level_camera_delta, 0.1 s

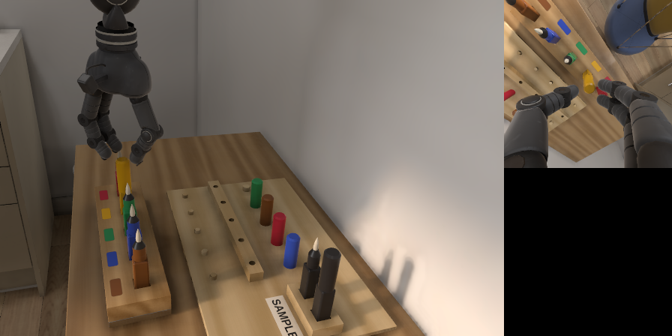R -202 344 681, -4 100 4, -91 -5 41, 32, tips 0 -28 176, 15 26 178, -15 27 178. Camera 517, 3 47 88, 100 -6 0

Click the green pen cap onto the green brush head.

R525465510499500500501t500499500i500500500m500500500
